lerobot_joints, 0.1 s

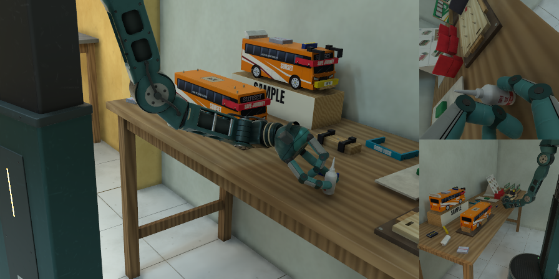R joints 32 8 60 -116 -64 -59, 358 -403 52, 3 -88 -47, -2 47 -88, 32, tips 0 29 107, 19 11 153, -19 11 153. Torso joints 725. Base. Camera -534 -737 481, 74 57 -36, 62 -79 3
{"j1.pos": 31.7, "j2.pos": 8.5, "j3.pos": 60.2, "j4.pos": -115.7, "j5.pos": -64.1, "j6.pos": -59.4, "grip.pos": 21, "thumb_x.pos": 0.0, "thumb_y.pos": 29.3, "thumb_z.pos": 106.7, "index_x.pos": 18.5, "index_y.pos": 10.7, "index_z.pos": 152.9, "middle_x.pos": -18.8, "middle_y.pos": 10.8, "middle_z.pos": 153.2, "t1.pos": 724.9, "forward.pos": 0.0, "left.pos": 0.0, "turn_left.pos": 0.0}

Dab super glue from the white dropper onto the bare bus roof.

{"j1.pos": 31.6, "j2.pos": 9.5, "j3.pos": 57.0, "j4.pos": -116.9, "j5.pos": -65.3, "j6.pos": -57.2, "grip.pos": 11, "thumb_x.pos": 0.0, "thumb_y.pos": 29.2, "thumb_z.pos": 106.1, "index_x.pos": 10.3, "index_y.pos": 6.2, "index_z.pos": 149.4, "middle_x.pos": -10.0, "middle_y.pos": 6.0, "middle_z.pos": 149.4, "t1.pos": 724.9, "forward.pos": 0.0, "left.pos": 0.0, "turn_left.pos": 0.0}
